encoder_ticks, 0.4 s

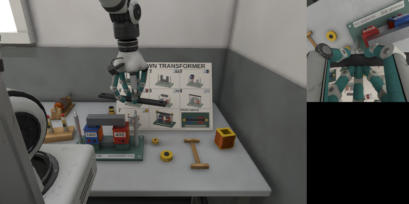R joints 24 0 126 -2 51 -37, 422 -167 223, 2 -4 -100, 97 24 1, 20, tips 0 -35 146, 33 -13 147, 7 11 149, -2 5 146, -11 -1 150. Torso joints 665. Base. Camera -178 -231 486, 90 -1 -43, 0 -100 1
2319,2052,3486,2023,2628,1632,20,0,-35,146,33,-13,147,7,11,149,-2,5,146,-11,-1,150,665,0,0,2048

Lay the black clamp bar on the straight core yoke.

2186,2041,3523,2039,2608,1560,5,0,-25,143,19,-2,141,-5,-6,137,6,-8,136,12,4,137,665,0,0,2048
